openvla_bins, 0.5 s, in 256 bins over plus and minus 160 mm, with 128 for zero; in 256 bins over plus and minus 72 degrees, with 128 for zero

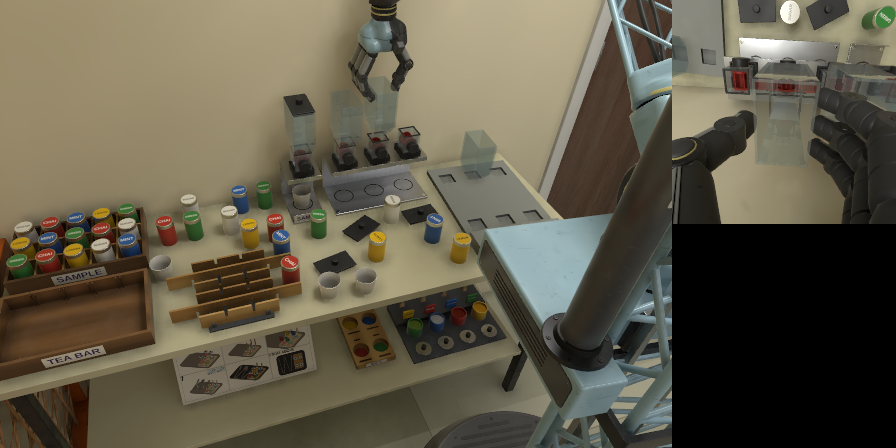R 115 -355 1331, 2 74 67, -95 22 -21, 53, tips 0 -39 176, 30 38 178, 0 38 178, -30 37 178. Base. Camera 962, 1 -75 -66

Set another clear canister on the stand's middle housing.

128 135 135 128 127 128 65 128 128 128 128 128 128 128 128 128 128 128 128 128 128 128
